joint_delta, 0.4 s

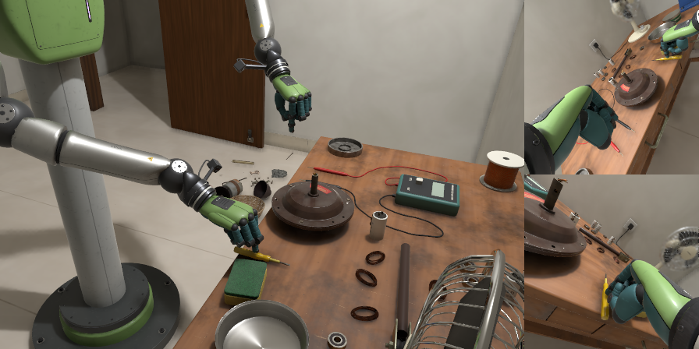R joints 44 13 -67 53 -20 -32 81, 722 -78 745, 42 4 -90, 90 7 43, 0, tips 21 44 81, 17 48 125, 6 44 74, -10 40 66, -22 38 60. L joints 102 44 -144 93 -14 -13 123, 621 251 876, 21 -9 -97, -88 41 -23, 0, tips 21 -44 80, 17 -48 125, 6 -44 75, -10 -40 66, -22 -38 60. Camera 1103 -649 1318, -47 73 -50, 84 54 1

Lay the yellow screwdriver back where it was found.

R504494502482498511501500t501501500i500501500m500500500r500500500l500500500 L500500500499500500500500t500499501i500500500r500500500l500500500
